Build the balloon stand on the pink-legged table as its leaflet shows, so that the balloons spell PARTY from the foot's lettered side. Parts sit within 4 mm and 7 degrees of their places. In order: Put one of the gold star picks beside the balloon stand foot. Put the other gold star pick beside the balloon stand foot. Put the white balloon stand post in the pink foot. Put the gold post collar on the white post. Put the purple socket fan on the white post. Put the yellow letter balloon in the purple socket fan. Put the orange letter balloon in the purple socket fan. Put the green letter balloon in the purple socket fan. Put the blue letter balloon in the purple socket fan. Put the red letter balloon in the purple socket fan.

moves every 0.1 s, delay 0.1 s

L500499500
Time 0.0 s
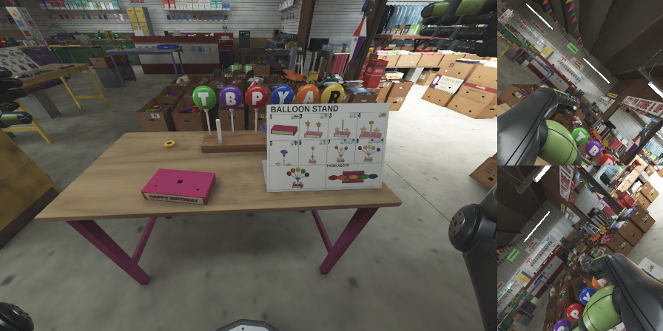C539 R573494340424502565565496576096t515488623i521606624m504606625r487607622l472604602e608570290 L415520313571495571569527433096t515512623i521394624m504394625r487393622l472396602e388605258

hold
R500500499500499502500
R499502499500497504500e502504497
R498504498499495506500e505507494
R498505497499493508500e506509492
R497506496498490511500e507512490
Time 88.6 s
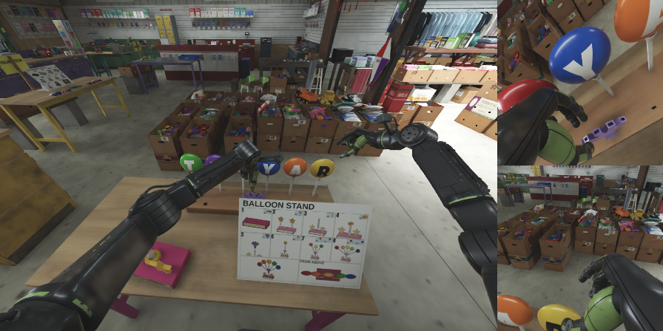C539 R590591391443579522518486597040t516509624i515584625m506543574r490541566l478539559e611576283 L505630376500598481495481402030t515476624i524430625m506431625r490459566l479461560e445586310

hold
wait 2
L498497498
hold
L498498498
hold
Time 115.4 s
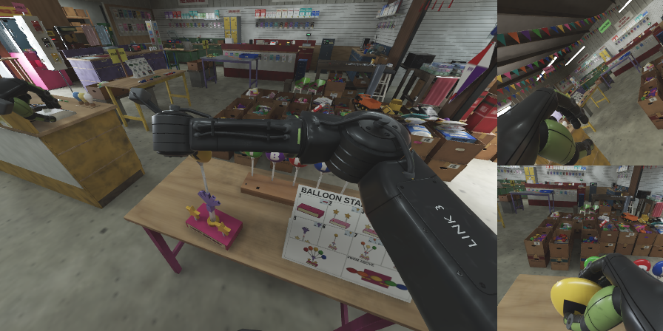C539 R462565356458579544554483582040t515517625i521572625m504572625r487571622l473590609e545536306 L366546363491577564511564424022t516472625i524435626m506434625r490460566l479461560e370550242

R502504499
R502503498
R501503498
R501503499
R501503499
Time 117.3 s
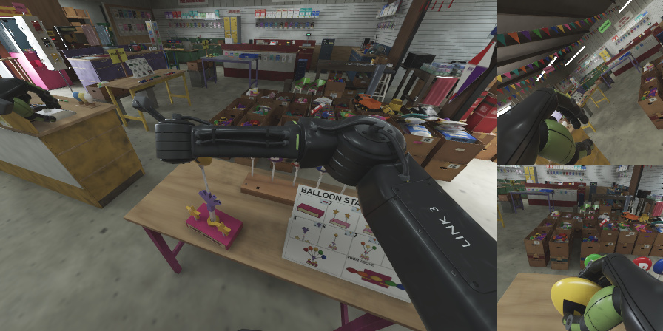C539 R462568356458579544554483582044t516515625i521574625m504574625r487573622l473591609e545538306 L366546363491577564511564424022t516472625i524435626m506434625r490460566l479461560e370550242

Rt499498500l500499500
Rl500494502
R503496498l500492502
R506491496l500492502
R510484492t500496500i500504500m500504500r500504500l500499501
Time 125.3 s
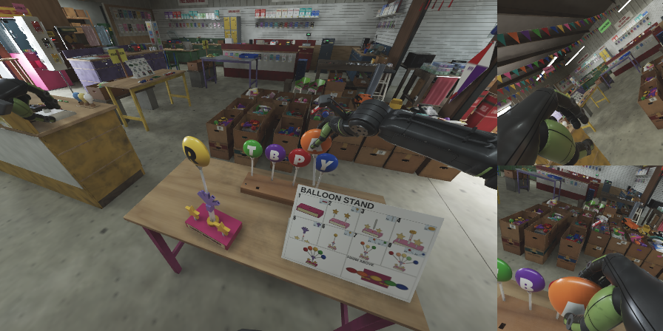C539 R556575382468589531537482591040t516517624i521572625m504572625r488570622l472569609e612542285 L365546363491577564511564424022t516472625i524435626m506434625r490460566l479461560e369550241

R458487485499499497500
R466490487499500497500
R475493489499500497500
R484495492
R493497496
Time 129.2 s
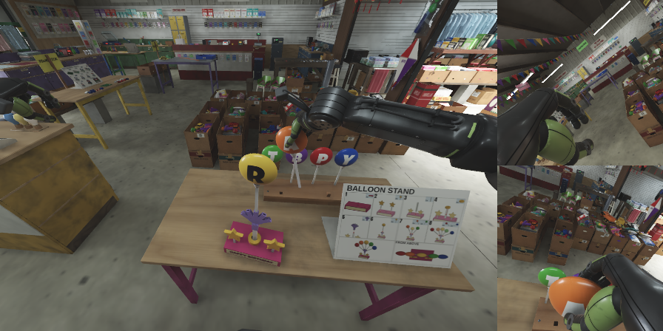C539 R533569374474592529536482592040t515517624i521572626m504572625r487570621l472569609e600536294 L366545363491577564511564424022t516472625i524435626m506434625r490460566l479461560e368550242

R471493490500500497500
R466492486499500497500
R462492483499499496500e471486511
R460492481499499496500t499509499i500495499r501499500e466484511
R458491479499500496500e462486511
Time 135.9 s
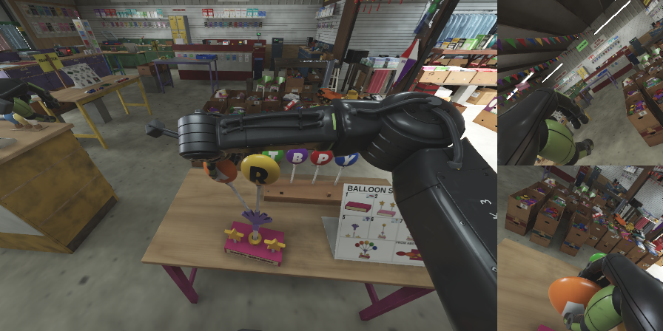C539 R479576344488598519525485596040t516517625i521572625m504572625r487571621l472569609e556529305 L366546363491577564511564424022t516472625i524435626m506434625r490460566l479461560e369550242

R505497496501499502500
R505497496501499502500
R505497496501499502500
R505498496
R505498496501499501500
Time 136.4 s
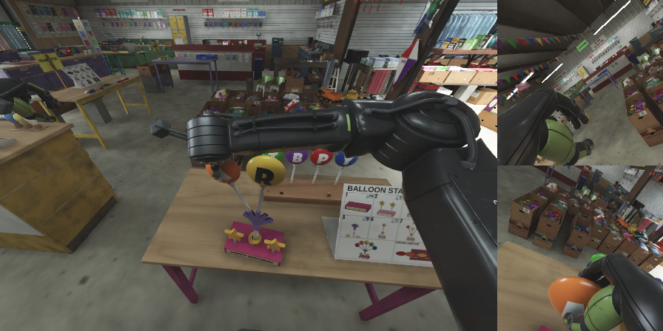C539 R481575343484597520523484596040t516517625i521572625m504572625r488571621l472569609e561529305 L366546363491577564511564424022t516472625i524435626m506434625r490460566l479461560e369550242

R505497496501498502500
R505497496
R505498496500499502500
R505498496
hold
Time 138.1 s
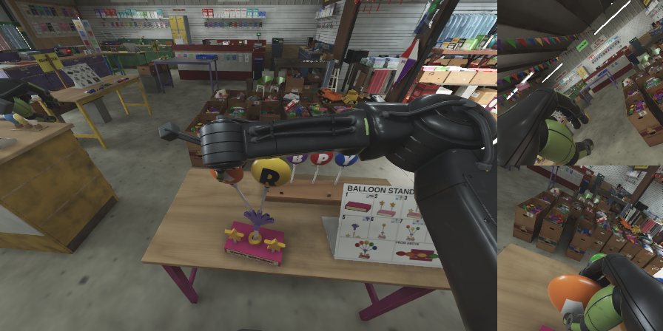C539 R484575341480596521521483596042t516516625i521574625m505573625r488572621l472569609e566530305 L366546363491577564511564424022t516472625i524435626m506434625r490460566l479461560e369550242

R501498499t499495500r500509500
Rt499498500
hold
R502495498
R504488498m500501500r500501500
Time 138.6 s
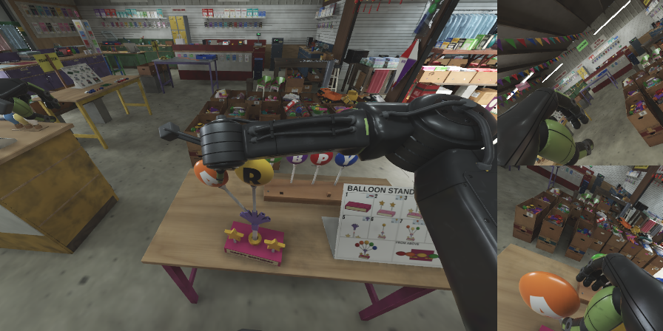C539 R484575341480596521521483596057t515510625i521582625m505582625r488582621l472585609e566530305 L366546363491577564511564424022t516472625i524435626m506434625r490460566l479461560e369550242

R506478497t500497500i500504500m499504500r500505500l501501500
R508469496e506484493
R508461501500498501500e509482491
R506455510500495503500l500501500
R501457523500493504500
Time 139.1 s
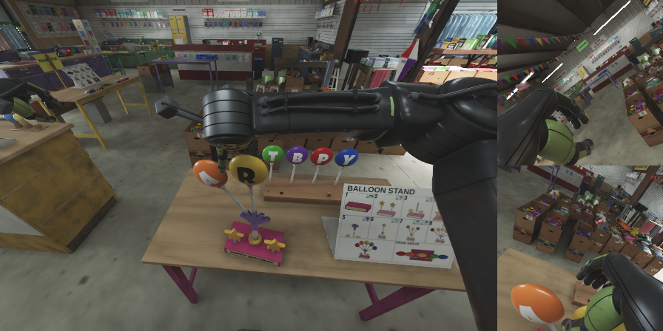C539 R487562340479595521520483596062t515508625i521586625m504586625r487587621l473586609e569524302 L366546363491577564511564424022t516472625i524435626m506434625r490460566l479461560e369550242

R496461534500491505500l500501500
R492471542500490506500l500501500
R490479546501490506500l500501500
R488487548501490506500l500502500e481511508
R487494549501490507500l500501500e475513509
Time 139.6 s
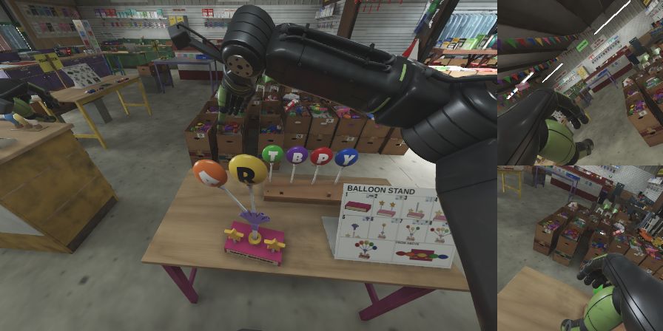C539 R482543362467593516504485599063t515508625i521586625m504586625r488587621l472588609e566526303 L366546363491577564511564424022t516472625i524435626m506434625r490460566l479461560e369550242

R487500546501491506500
R488505539501492505500
R490507529501494505500e475508503
R493507518501496504500e483502500
R497504508502498502500e489501500
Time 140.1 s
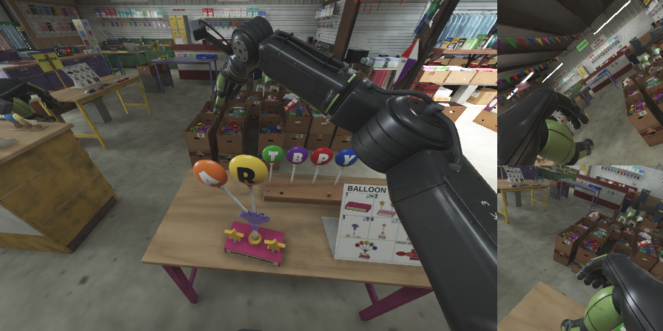C539 R476544382457590510491485598063t515508625i521586625m504586625r488587621l472589609e555531305 L366546363491577564511564424022t516472625i524435626m506434625r490460566l479461560e369550241

R499502501501499501500e494502500
hold
hold
hold
hold
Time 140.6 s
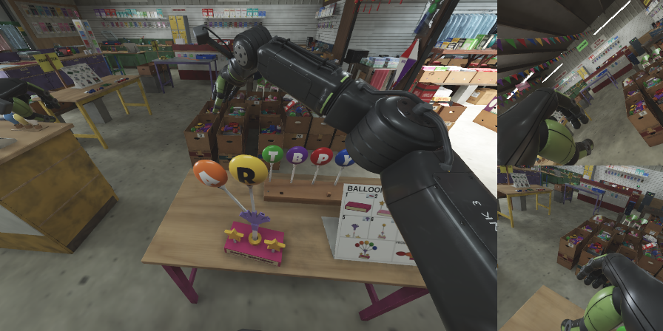C539 R475545385455589510489484598063t515508625i521586625m504586625r488587621l472589609e553531305 L366546363491577564511564424022t516472625i524435626m506434625r490460566l479461560e369550241

B501500499
B507498492
B518495480
B530491468
B539488459
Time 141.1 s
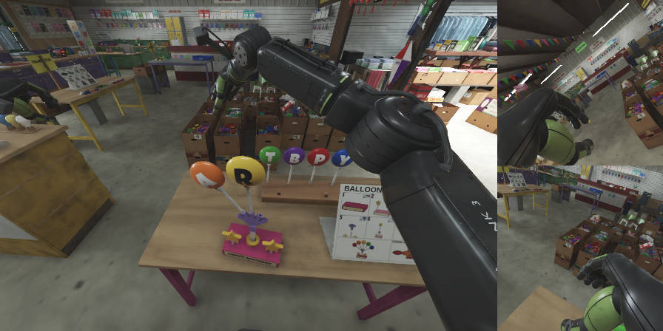C538 R475544385455589510489483598063t515508625i521586625m504586625r488587621l472589609e554531308 L366545363491576564512565425022t516472625i524435626m506434625r490460566l479461560e370550244

B545486453
B546485451
B544486454
B538488459
B530491468
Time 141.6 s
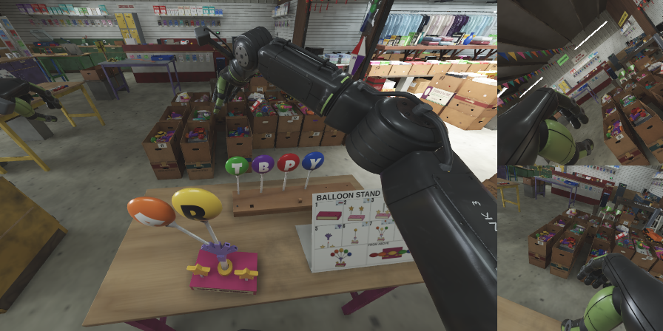C539 R475546384455589509489484598063t515508625i521586625m504586625r488587621l472589609e555531304 L366546362491577563511564424022t516472625i524435626m506434625r490460566l479461560e370549243

B519494480
B507498492
hold
hold
hold
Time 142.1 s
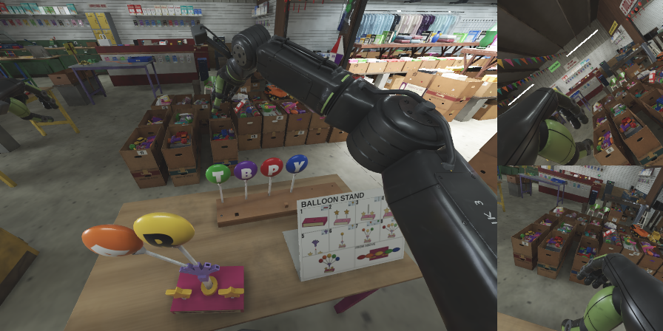C539 R474545383455589510489484598063t515508625i521586625m504586625r488587621l472589609e553530304 L365546361491577563511564424022t516472625i524435626m506434625r490460566l479461560e369548239

hold
hold
hold
hold
hold
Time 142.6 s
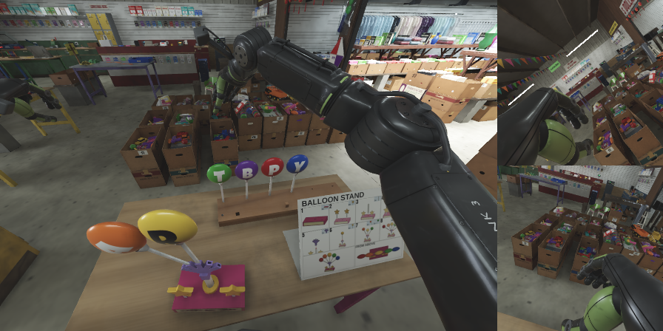C539 R475545385455589509489484598063t515508625i521586625m504586625r488587621l472589609e553531305 L366546363491577563511564424022t516472625i524435626m506434625r490460566l479461560e369550241

hold
hold
R502503500 L502502500e500505503
R502507499e496509500 L502506500e500509502
R501512498e496513500 L502511499e500514502
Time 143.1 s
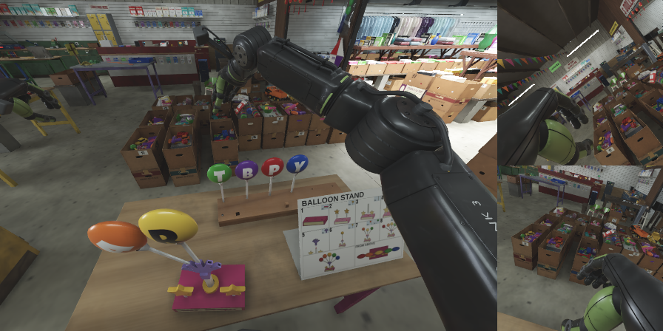C539 R475545385455589510489484598063t515508625i521586625m504586625r488587621l472589609e553531305 L366546363491577564511564424022t516472625i524435626m506434625r490460566l479461560e369550241

R501515497e496517500 L501515498e500519502
R501518498e497521500 L501518498e500523502
R502523498e498524501 L501524498e500522499
R501526499e499525501 L502525499e500520498
R502524499e498523501 L502523499e500520500
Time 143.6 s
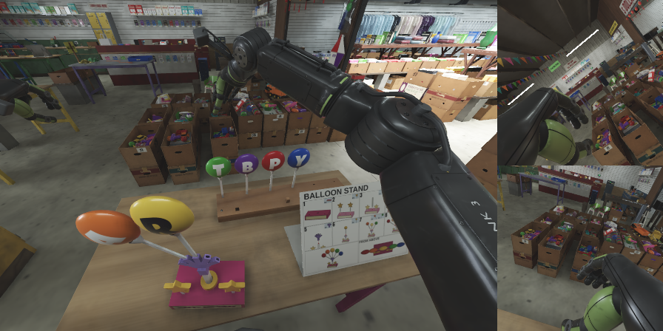C539 R474546385455589510489484598063t515508625i521586625m504586625r488587621l472589609e553532305 L366546363491577564511564424022t516472625i524435626m506434625r490460566l479461560e369549241

R502519499e497520500 L502518499e500521501
R502519498e497521500 L501519498e500522501
R501519498e497522500 L501520498e500523501
R501518498e496521500 L501519498e500522501
R501519499e496521500 L502519499e500522502
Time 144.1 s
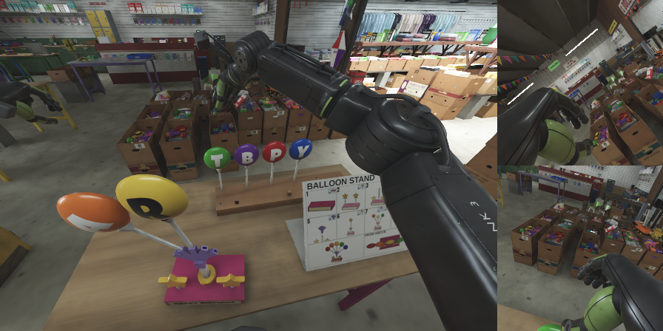C539 R474547385455589510489484598063t515508625i521586625m504586625r488587621l472589609e553532306 L366548363491577564511564424022t516472625i524435626m506434625r490460566l479461560e369549241

R501519499e497520500 L501518499e500522502
R501518498e497519500 L501517499e500520501
R501519498e497520500 L501519499e500520501
R502518499e497520500 L501519499e500521501
R501519499e498520500 L501518499e500520500
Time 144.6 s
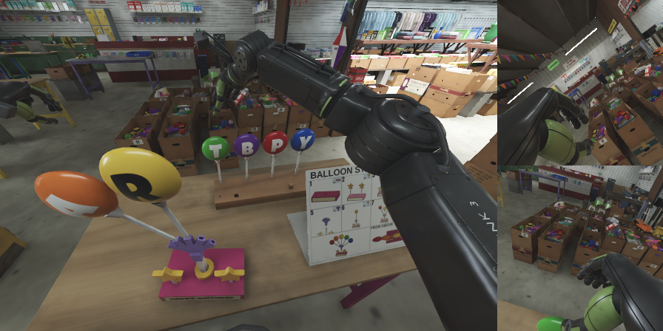C539 R474547385455589510489484598063t515508625i521586625m504586625r488587621l472589609e553532306 L366548363491577564511564424022t516472625i524435626m506434625r490460566l479461560e369549241

R501518498e498519500 L502517499e500519500
R501518498e498519500 L502517499e500519500
R502516499e497518500 L501516498e500520501
R501517499e497519500 L501516498e500520501
R501516499e497518500 L501516499e500519501
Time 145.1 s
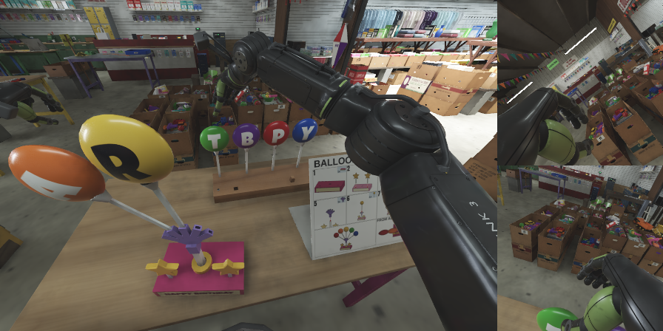C539 R475547385455589510489484598063t515508625i521586625m504586625r488587621l472589609e553533306 L366548363491577564511564424022t516472625i524435626m506434625r490460566l479461560e369550241

R501516498e497517500 L501516499e500517501
R501517499e497518499 L501516499e500518500
R501519499e497520500 L501518499e500520500
R501517498e497520500 L501517499e500521501
R501514498e496518499 L501514499e500523503
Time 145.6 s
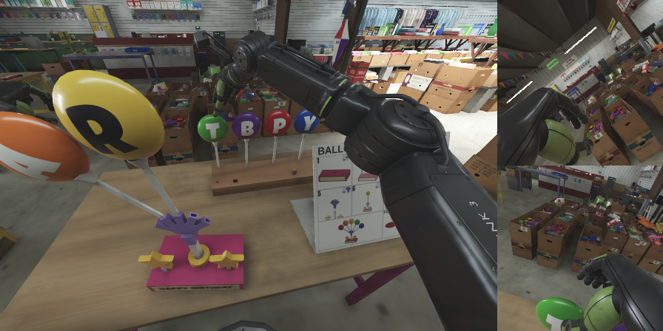C539 R474547385455589510489484598063t515508625i521586625m504586625r488587621l472589609e553533306 L366547363491577564511564424022t516472625i524435626m506434625r490460566l479461560e369550241

R501509499e495513499 L502509499e500519503
R501504499e496507499 L502503499e500510502
hold
hold
L501499499
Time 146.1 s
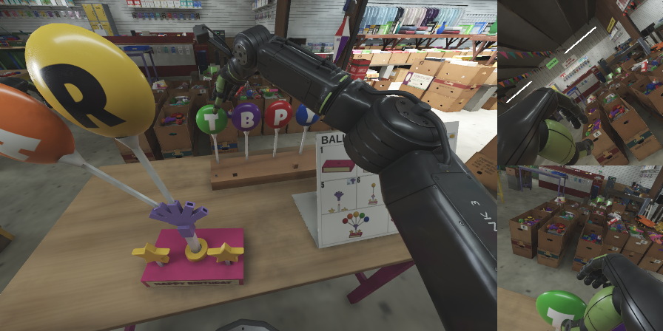C539 R474545385455589510489484598063t515508625i521586625m504586625r488587621l472589609e552531306 L366545363491577564511564424022t516472625i524435626m506434625r490460566l479461560e369550242

hold
hold
R499502498
R497506497500501500500
R493514497
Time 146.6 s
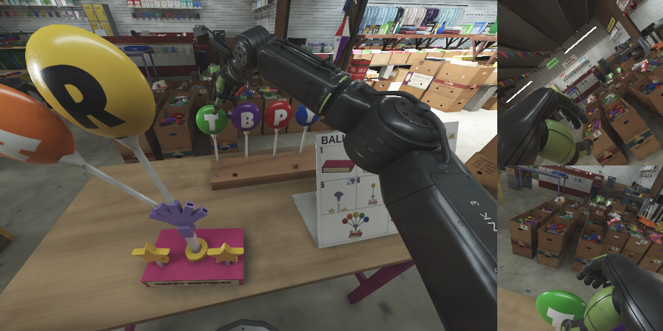C539 R474545385455589510489484598063t515508625i521586625m504586625r488587621l472589609e552531306 L366546363491577564511564424022t516472625i524435626m506434625r490460566l479461560e369550242

R489521497501501500500
R489521497
R493516497i500499500m500499500r500498500l500499500
R497510497t500504500i500495500m500495500r500495500l500495500
R499506498
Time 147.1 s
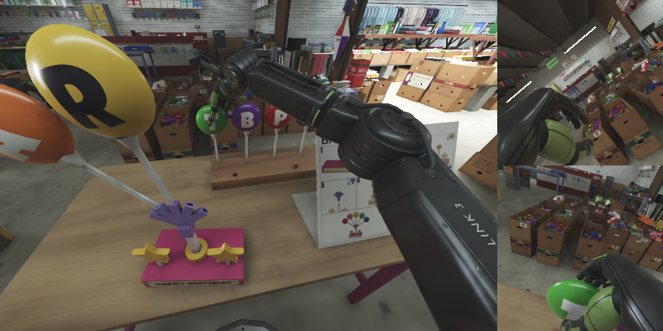C539 R469555384455589511490483598063t515508625i521586625m504586625r488587621l473588609e552535307 L366546363491577564511564424022t516472625i524435626m506434625r490460566l479461560e369550242

R500502499i500495500m500495500r500495500l500496500
R500500499t500503500i500495500m500495500r500495500l500496500
Rt500504500i500495500m500495500r500495500l500495500
Ri500495500m500495500r500495500
Rt500504500i500495500m500495500r500495500l500496500
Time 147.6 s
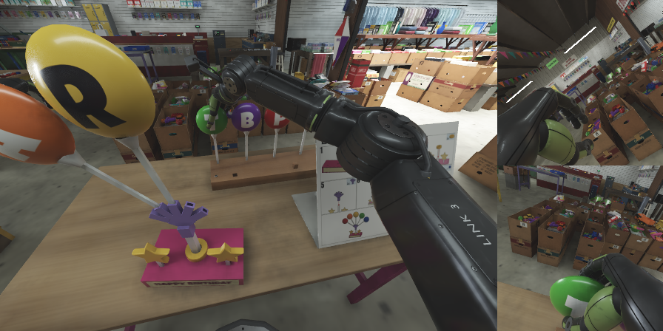C539 R468557384455589511490483598050t515513625i521578625m504578625r488579621l473581609e551536307 L366546363491577564511564424022t516472625i524435626m506434625r490460566l479461560e369550242

Rt500504500i500495500m500495500r500495500l500495500
Rt500504500i500495500m500495500r500496500
Rt499500500i500495500m500495500r500496500l500495500
Rt500502500i500499500m501500500r500494500l500494500
Rt500508499i500498500m500500499
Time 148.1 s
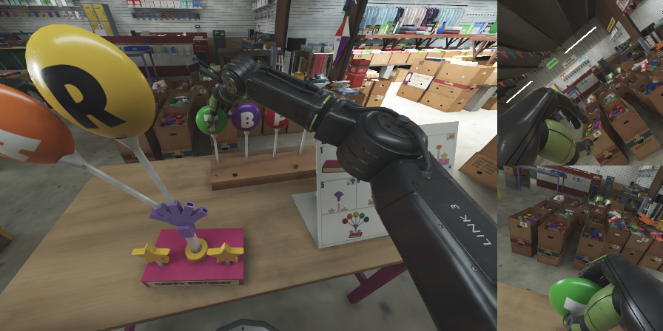C539 R468557384455589511490483598042t516515625i521572626m504572626r488573621l472574609e551536307 L366546363491577564511564424022t516472625i524435626m506434625r490460566l479461560e369550242

Rt500515498i500497499m500499499r500500501
R501495499t500515497i500495498m500498499r500499500
R501488499i500493499m500496500l500499500
R501477499t500512498l500498500
R501467499t500511498
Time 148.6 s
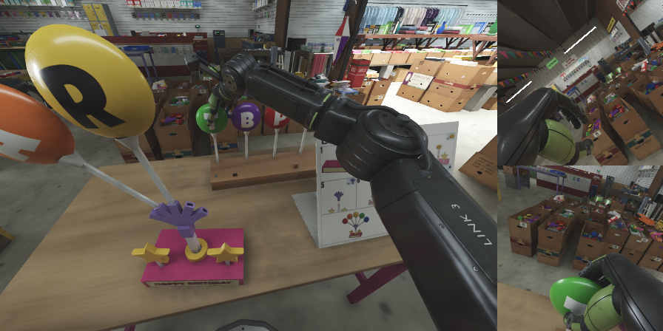C539 R469555384455589511490483598040t516518624i521572625m504572625r487572622l472569609e551535307 L366546363491577564511564424022t516472625i524435626m506434625r490460566l479461560e369550242

R503461491500501502500i499494499e497479493
R506458478499503506500t499511499e516474492
R512459468499504509500e532475492
R515464461500504510500e538479491
R516469458500504509500e539482489
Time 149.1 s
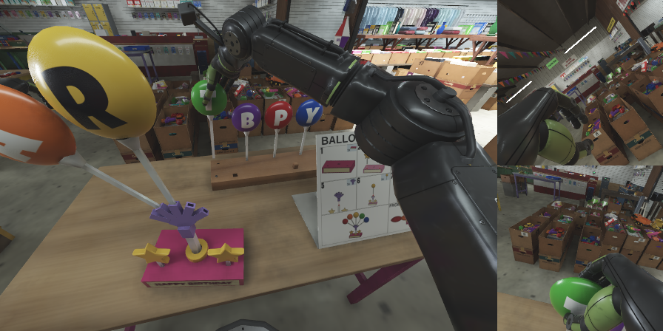C539 R471535376449585512495483598040t516517625i521572626m504571626r487571622l472567609e556525303 L366546363491577564511564424022t516472625i524435626m506434625r490460566l479461560e369550242

R517472456499503508500e536484488
R519474455499503508500
R520476454499503507500
R521478453499502507500
R521480453499502507500e530490482
